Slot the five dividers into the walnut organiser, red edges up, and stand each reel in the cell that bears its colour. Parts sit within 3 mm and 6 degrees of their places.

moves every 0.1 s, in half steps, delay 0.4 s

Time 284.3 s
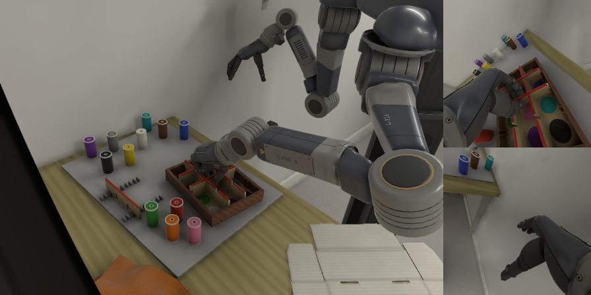C535 R528625549500600500400500505096t515488623i521606624m504606625r487607622l472604602e593635528 L501638427498599511567509427007t515465624i525443625m507442625r490457556l478458551e566573342

L476474494498462504500l501501505
L467484490498462504500r500501505
L459492489498464504500r500500502e467526516
L455496487498464504500
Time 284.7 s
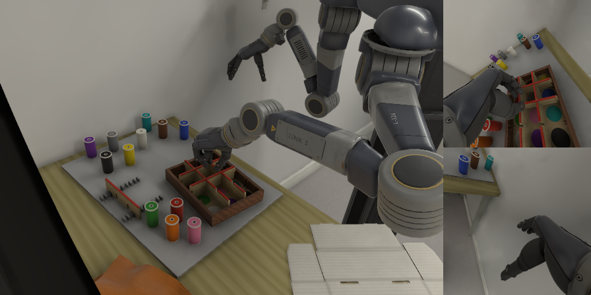C535 R528625549500600500400500505096t515488623i521606624m504606625r487607622l472604602e593635528 L498628426493599508585510449013t515467624i524439625m507439625r490459563l478460556e568576343

L454498487498462504500
L454500487497462501500
L453500488497464503500
L453500488498464504500e453514528
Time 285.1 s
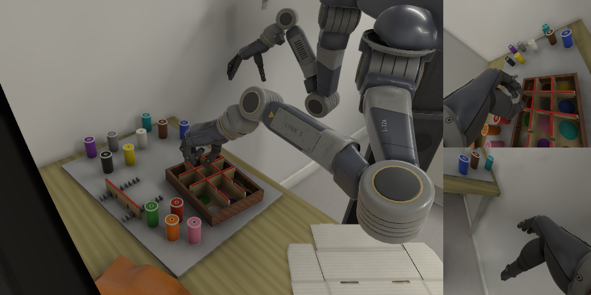C535 R528625549500600500400500505096t515488623i521606624m504606625r487607622l472604602e593635528 L488626423488599505596512475013t515467624i524439625m507439625r490460566l479461559e561582346

L454500487498464504500e453508528
L454498487498464504500e452508531
L454498487498464504500e450508535
L454500487498462504500e451506538
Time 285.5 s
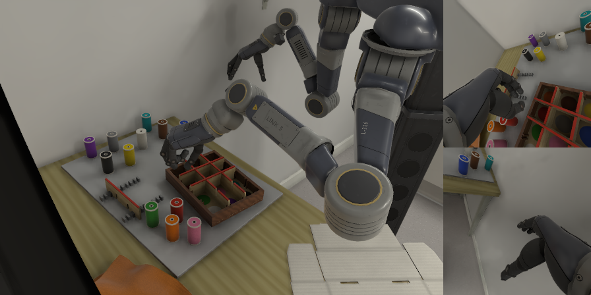C535 R528625549500600500400500505096t515488623i521606624m504606625r487607622l472604602e593635527 L477626420486599500599514503013t515467624i524439625m507439625r490460566l479461559e551587352

L452500486497462503500e451502538
L451498488497464503500e452500540
L454498487498464504500e456502542
L454498487498464504500e458498543
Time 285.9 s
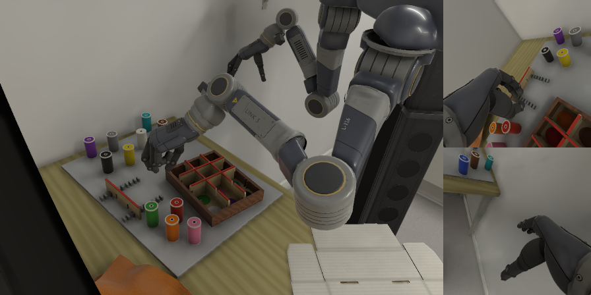C535 R528625549500600500400500505096t515488623i521606624m504606625r487607622l472604602e593635527 L466626417485599495594516530013t515467624i524439625m507439625r490460566l479461559e541589359

L452502486498464504500e457494545
L454510487498464506500
L461532490498470504500
L473550493499478502500
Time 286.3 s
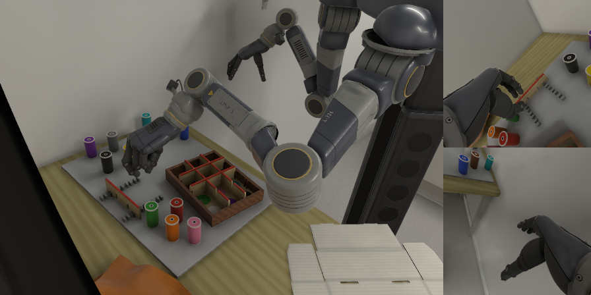C535 R528625549500600500400500505096t515488623i521606624m504606625r487607622l472604602e593635527 L455626414485598489582518555013t515467624i524439625m507439625r490460566l479461559e531589368

L485548494499488502500
L497534497
L502516501
hold
